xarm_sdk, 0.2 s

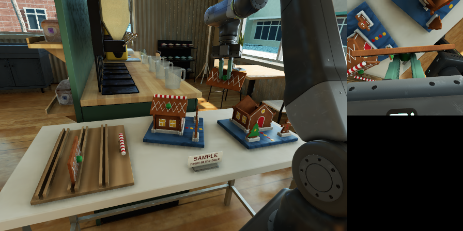R 533 -267 264, -22 19 -96, -91 -39 14, 21. Base. Camera 44 390 429, 71 -57 -41, -61 -79 4
arm.set_servo_cartesian([532.6, -266.9, 264.0, 171.9, 15.0, -69.2])
arm.set_gripper_position(159)
base.move(0.0, 0.0, 0.0)

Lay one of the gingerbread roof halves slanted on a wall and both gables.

arm.set_servo_cartesian([518.3, -299.5, 263.9, 172.0, 17.7, -78.6])
arm.set_gripper_position(121)
base.move(-0.1, -0.1, 0.0)
